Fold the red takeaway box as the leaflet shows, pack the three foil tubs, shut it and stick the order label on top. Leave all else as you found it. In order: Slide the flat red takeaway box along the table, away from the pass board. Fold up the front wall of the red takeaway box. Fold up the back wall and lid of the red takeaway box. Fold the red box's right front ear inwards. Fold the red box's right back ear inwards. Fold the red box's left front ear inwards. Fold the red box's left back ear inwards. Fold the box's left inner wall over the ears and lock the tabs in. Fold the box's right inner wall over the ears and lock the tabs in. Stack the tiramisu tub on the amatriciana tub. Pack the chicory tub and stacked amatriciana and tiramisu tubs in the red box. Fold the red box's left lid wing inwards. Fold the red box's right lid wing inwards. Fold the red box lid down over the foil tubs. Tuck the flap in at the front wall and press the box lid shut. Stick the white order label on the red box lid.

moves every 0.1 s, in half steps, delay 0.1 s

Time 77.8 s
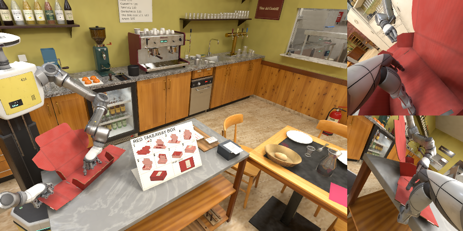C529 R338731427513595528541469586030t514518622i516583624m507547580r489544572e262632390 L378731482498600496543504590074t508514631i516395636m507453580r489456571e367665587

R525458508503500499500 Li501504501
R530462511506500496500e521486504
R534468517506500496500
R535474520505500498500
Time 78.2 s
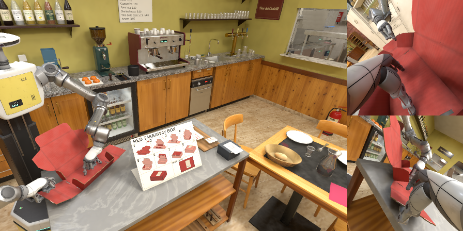C529 R343722428514594529541467585031t514518622i516583624m507547580r489544572e263627389 L378731482498600496543504590074t508514631i517395636m507453580r489456571e367665587

R535478524505500498500 Li500503501
R536478527
R532474534506500496500 Li500503500
R526466538512500495500 Li500501500
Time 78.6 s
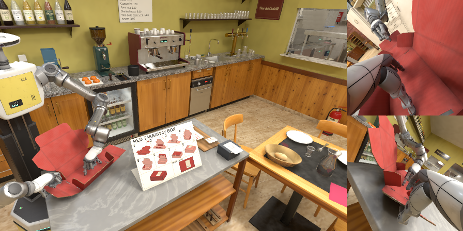C529 R350717432516593533541464584031t514518622i516583624m507547580r489544572e268626391 L378731482499600496543504590074t508514631i516395636m507453580r489456571e367665587

R520460540518500491500t500502500 Li500500499
R519456541521500490500 Li501497499
R518462543522500489500 Li501496499
R521466547523500489500t500502500 L501514507i501494498
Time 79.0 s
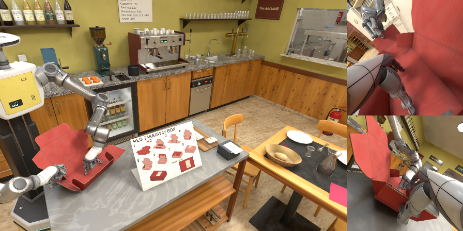C529 R355709440521588543538452579031t514518622i516583624m507547580r489544572e269628391 L378731482499600496543504590074t508514631i516396636m507453580r489456571e367665587

R523474552523500489500t500503500 Li501493498
R525482556521500490500 Li500492498
R525492557518500491500 Li500492497
R522496549513502493500t501505500r500499499 Li500492497
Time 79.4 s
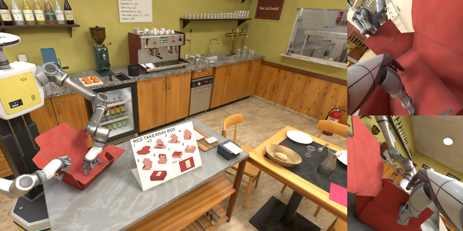C529 R361703451527578557534437570033t514516623i516583624m507547580r489544572e270634393 L378731482499600497543503590074t508513631i516393636m507453580r489456571e367665587

R498494499503502499500t501507500 Li501493498
R472488441491500504500t501508500m500499499
R458482411486500506500t501508499e474446476
R457480413485500508500e475442478 L499502506i500501500
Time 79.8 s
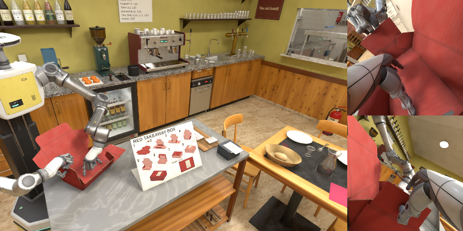C529 R361701451528577558533436569030t514519623i516583624m507547581r489543571e268634392 L378732482499600498543502590081t508515630i517385633m507453580r489456571e367665587

R471466443479500510500t500502499 L500464509
R487454478476500512500t500497500 L503420513i500502500
R501460507478500511500t499496500 L504392513497496505500t500497502i500502501
R508480520485498508500 L505396521499490511500t501496502
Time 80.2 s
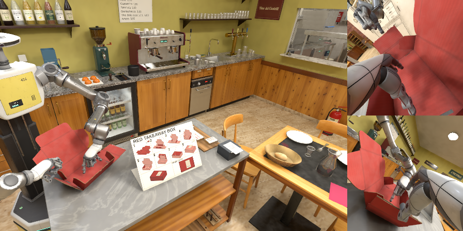C529 R354695438523586546538448577027t515522622i516583624m507547580r489543571e263620388 L379724483499600498543503590079t508514631i517386633m507453580r489456571e369662590

R513494522490498506500 L511420523499480515500
R515498523490500506500 L513446527500474522500
R514498525490500506500 L514466530500472527500t500499501
R512496524490498506500 L515472532498470526500
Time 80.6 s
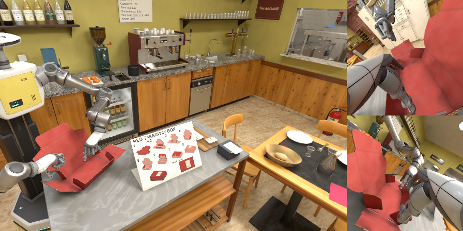C529 R357693441518591538540458582030t514519622i516583624m507547580r489543571e268614389 L380706487489599496530507595075t509511632i517387634m507453580r489456571e372655597

R512496524490498506500 L513478531497470523500
R513498527488500505500 L512480533496470525500
R514502525488500505500 L511486535494472526500
R514500525489500503500 L510488534490472524500
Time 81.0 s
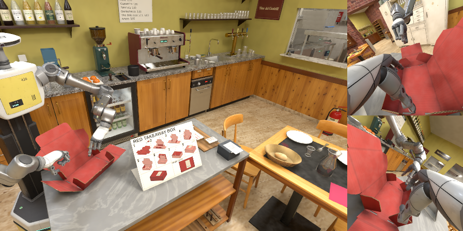C529 R360693446513594531541466585030t514519622i516583624m507547580r489543571e273610391 L383701493472595490507512599074t509510633i517388634m507453580r489456571e371655606

R512502524491500504500 L510492534489472521500e481510546
R512502524490500506500 L507496535486472522500e477512549
R512506524490500506500 L506500537485472521500
R514508525489500503500 L506502537481474520500
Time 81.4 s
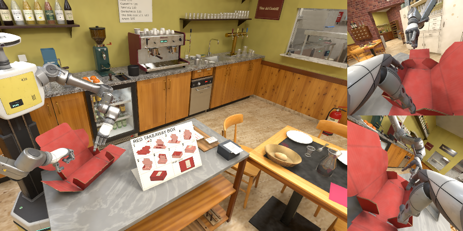C529 R363694451509597525542474587030t514519622i516583624m507547580r489543571e280607394 L385699500459588476483519597074t509510633i517388634m507453580r489456571e366657617

R511512526490500502500 L504504536479474519500
R511516526492500503500 L501506537479474519500
R511516526491500504500 L500508536477474518500
R512516524489500503500 L501512534476474517500
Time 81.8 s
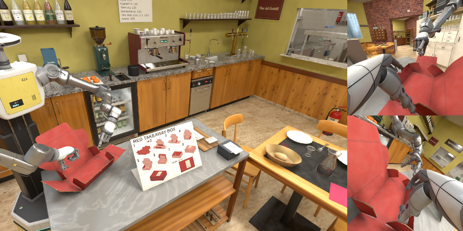C529 R366697456506598518543481588030t514519622i516583624m507547580r489543571e287605398 L386700507454577455462528588074t509510633i517388634m507453580r489456571e358663628

R511518523490500502500 L501514534476474517500
R511518523492500503500 L498514535475474514500
R509520522492500503500 L496514534475476514500
R510522521493500501500 L497514532475476514500
